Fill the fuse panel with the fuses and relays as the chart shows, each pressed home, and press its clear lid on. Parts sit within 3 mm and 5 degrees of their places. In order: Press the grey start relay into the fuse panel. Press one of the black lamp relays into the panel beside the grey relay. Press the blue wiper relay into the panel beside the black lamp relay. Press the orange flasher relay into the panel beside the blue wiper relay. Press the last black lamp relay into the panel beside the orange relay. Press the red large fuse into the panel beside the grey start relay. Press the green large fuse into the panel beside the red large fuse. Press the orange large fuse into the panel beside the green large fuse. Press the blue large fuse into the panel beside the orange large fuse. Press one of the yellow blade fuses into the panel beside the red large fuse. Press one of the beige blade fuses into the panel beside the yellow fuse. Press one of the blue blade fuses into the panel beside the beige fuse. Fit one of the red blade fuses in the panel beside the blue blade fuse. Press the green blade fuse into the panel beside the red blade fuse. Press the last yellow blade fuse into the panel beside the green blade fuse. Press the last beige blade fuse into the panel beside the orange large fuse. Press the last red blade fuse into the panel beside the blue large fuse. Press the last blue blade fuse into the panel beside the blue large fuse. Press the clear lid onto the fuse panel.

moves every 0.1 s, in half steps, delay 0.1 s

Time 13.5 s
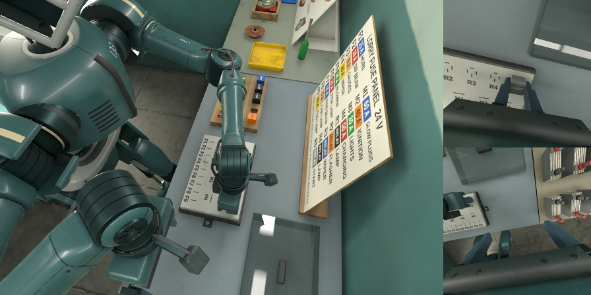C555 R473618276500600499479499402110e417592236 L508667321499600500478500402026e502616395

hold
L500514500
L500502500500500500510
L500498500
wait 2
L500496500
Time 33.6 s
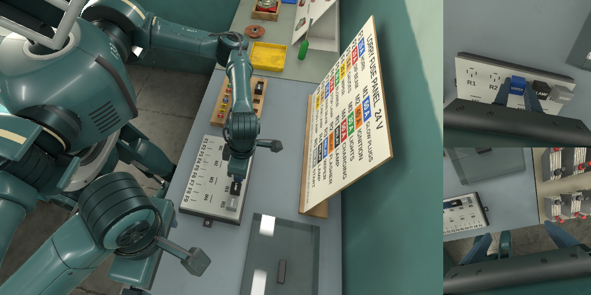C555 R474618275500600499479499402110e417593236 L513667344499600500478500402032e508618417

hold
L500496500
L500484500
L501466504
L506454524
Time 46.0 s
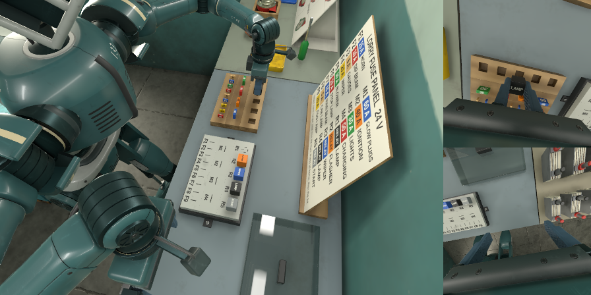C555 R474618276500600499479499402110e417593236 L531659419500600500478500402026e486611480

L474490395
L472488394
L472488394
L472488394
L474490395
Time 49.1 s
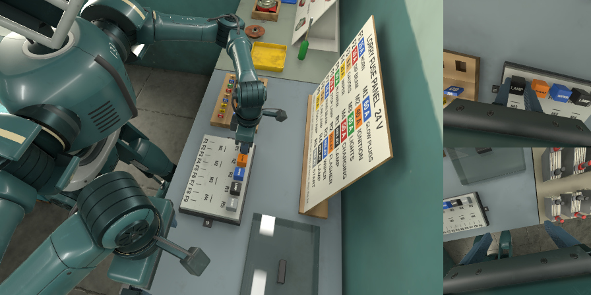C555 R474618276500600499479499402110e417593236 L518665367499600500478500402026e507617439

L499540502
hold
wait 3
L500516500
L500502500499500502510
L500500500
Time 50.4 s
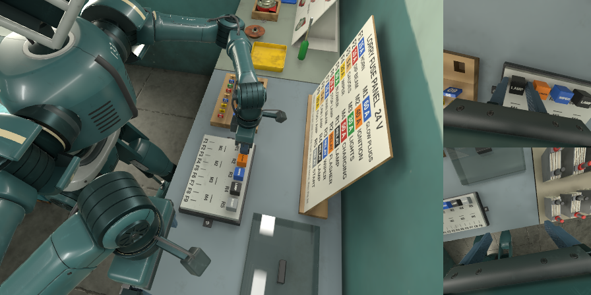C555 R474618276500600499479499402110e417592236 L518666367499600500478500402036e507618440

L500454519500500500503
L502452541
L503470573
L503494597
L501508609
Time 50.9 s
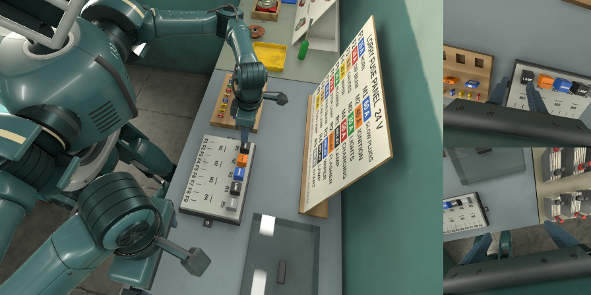C555 R474618275500600499479499402110e417592236 L519656375500600500478500402039e506613448

L500510611
L501508609
L501508609
L501508609
L501508609
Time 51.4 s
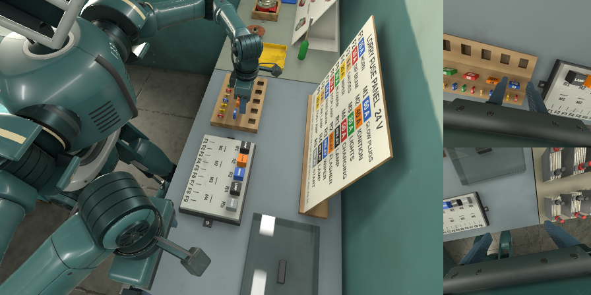C555 R474618276500600499479499402110e417592236 L518658404500600499478499402039e492612473

L501510603
L501512592
L501520562
L501526532
L500520511
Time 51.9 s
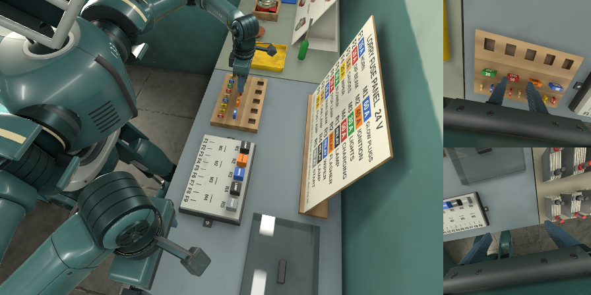C555 R474618276500600499479499402110e417592236 L518661429500600499478499402039e475609489

hold
L500500500
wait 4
L500510500
L499522502
L497528501
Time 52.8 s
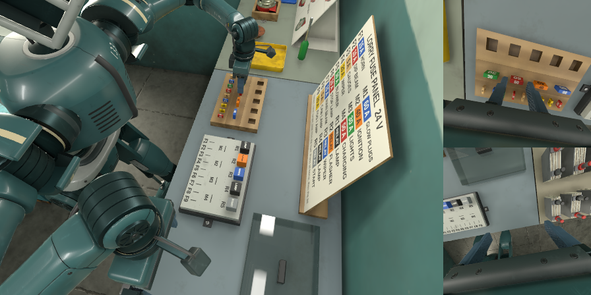C555 R474618276500600499479499402110e417592236 L518664430500600499478499402039e474609490

L498524499
L500514500
hold
hold
L500500500500500500460
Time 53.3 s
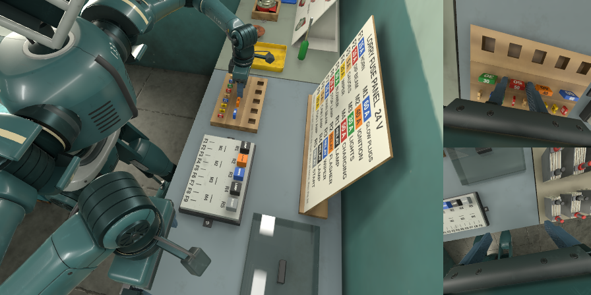C555 R474618276500600499479499402110e417592236 L518669430500600500478500402039e474611490

hold
hold
hold
L500498500
L500484500
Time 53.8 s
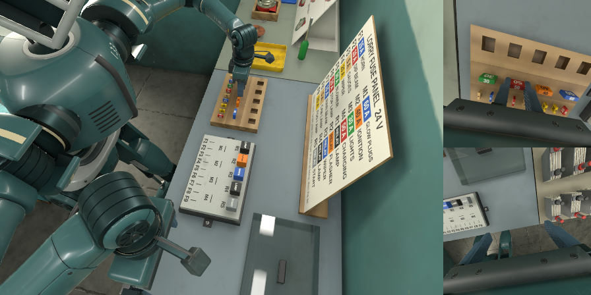C555 R474618276500600499479499402110e417592236 L518669431500600500478500402027e474611490

L500466500
L501446498
L499436491
L490448458
L481470423e552500461
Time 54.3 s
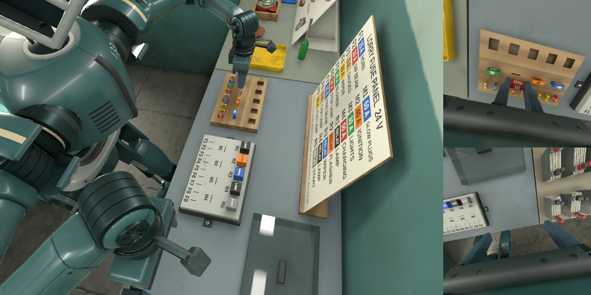C555 R474618276500600499479499402110e417592236 L518657429500600499479499402027e474608490

L476490402e567504445
Re498498499 L474500395
L473504392
L472504390
L471506392
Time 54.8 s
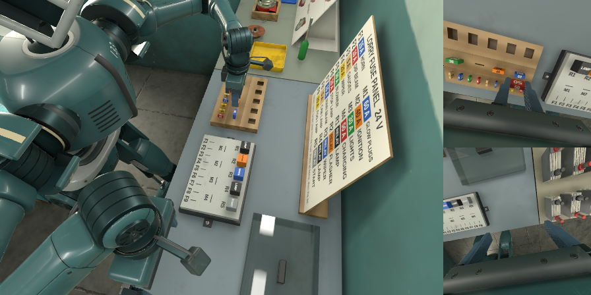C555 R474618276500600499479499402110e417592236 L511655402500600500478500402027e491610475

L474504391
L474502391
L473502392
L471504392
L471504392
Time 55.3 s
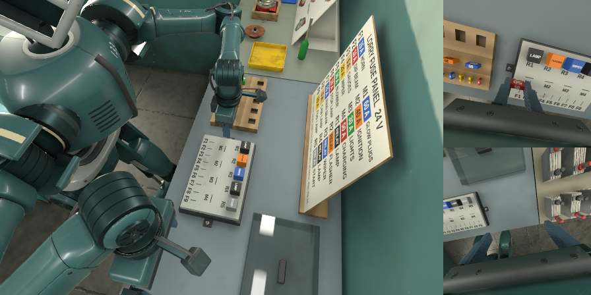C555 R474618276500600499479499402110e417592236 L505657373499600501478501402027e505613449

L473504392
L473504392
L473502392
L473502392
L473506397
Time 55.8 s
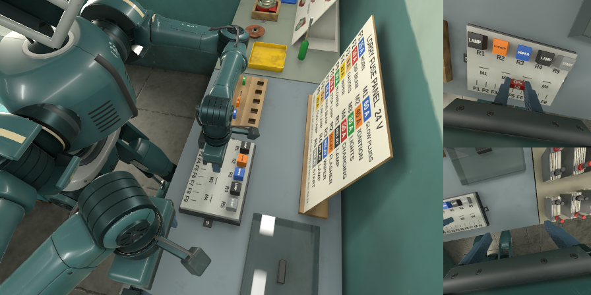C555 R474618276500600499479499402110e417592236 L498658344499600501478501402027e509614419

L476508408
L484516437
L493524468
L498520489
hold
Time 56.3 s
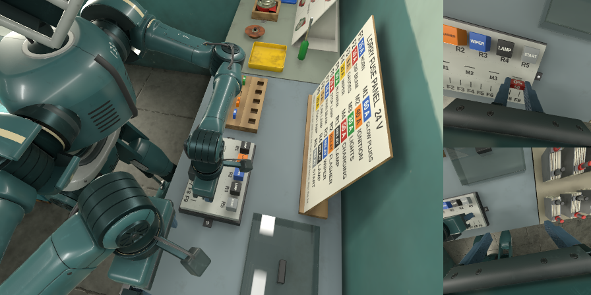C555 R474618276500600499479499402110e417592236 L494662327499600501478500402027e505614399

hold
hold
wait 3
L499504502
L499508502
L499510502
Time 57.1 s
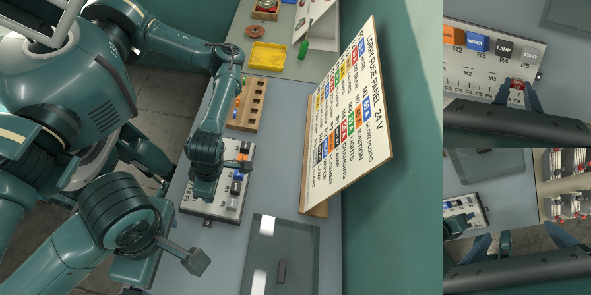C555 R474618276500600499479499402110e417592236 L494663327499600500478500402027e504615399

L500512500
L500514500
L500514500
L500512500
hold
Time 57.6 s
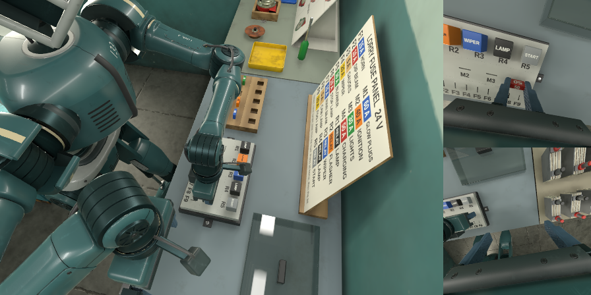C555 R474618276500600499479499402110e417592236 L494665327500600500478500402027e504616400

hold
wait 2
L499524502
L499540502
L499538502499500502500
hold
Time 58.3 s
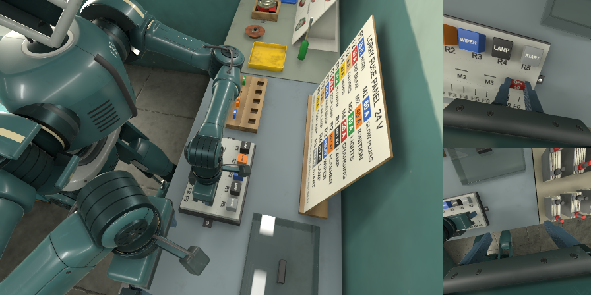C555 R473618276500600499479499402110e417592236 L494667327500600500478500402027e504617400

hold
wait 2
L499516502
L501502503499500502511
L501498503
L499498502500500500500
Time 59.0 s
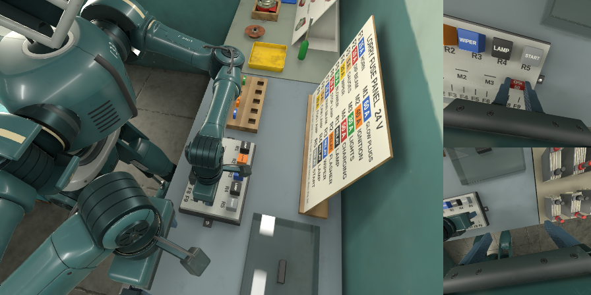C555 R474618275500600499479499402110e417592236 L494667327499600500478500402029e504617400

L498498499
L501498498
L503484499
L501468504e503492503
L505456521
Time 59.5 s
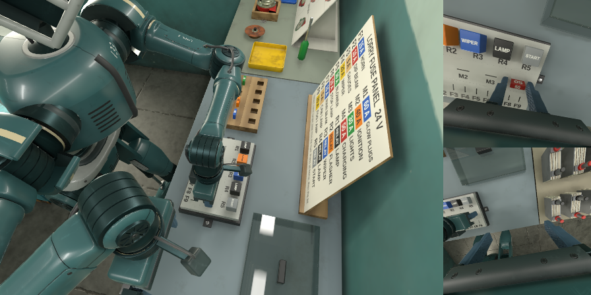C555 R474618276500600499479499402110e417592236 L494665327499600500478500402038e504616400

L512456545
L518470573
L524492594
L528502604
L528504604
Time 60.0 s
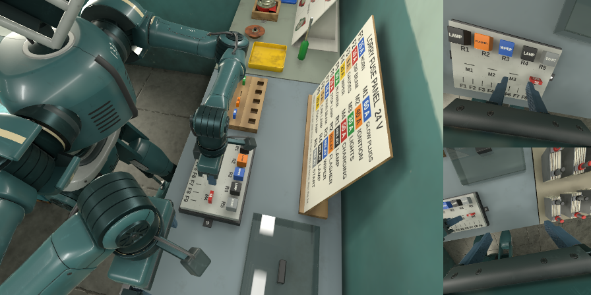C555 R474618275500600499479499402110e417592236 L497657341500600499478499402038e508614414

L527504603
L527504603
L526504605
L526504605
L527504603
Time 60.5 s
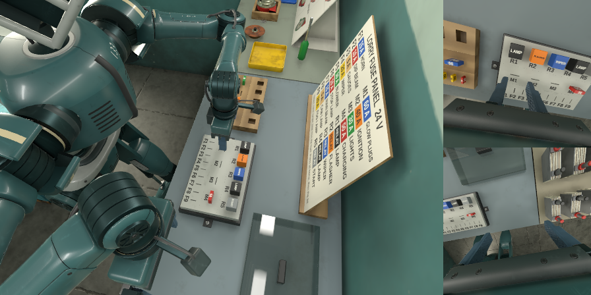C555 R474618276500600499479499402110e417592236 L504658369499600499478499402038e507614443

L527504603
L527504603
L528504604
L528504604
L527502603
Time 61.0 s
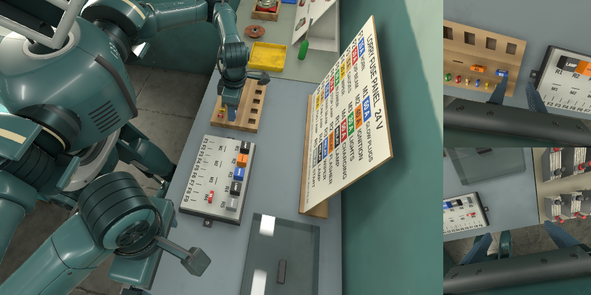C555 R474618276500600499479499402110e417592236 L510659397499600499478499402038e495612470

L526502605
L526504605
L527504603
L527504603
L524506598
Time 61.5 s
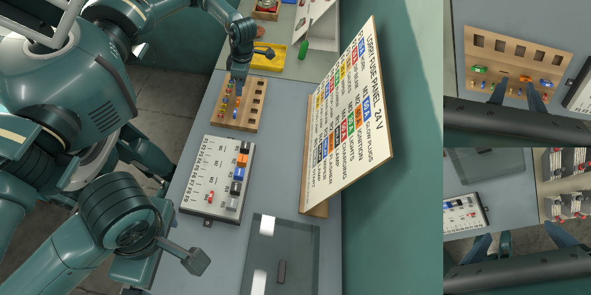C555 R474618276500600499479499402110e417592236 L517659425499600499478498402038e477609488

L522508587502500501500
L515518559
L508524531
L502518511
hold
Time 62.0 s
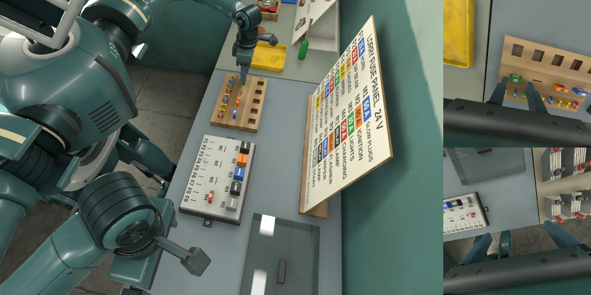C555 R474618276500600499479499402110e417592236 L521663444499600499478499402038e467606494

hold
hold
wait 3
L500510500
L500522500
L500526500
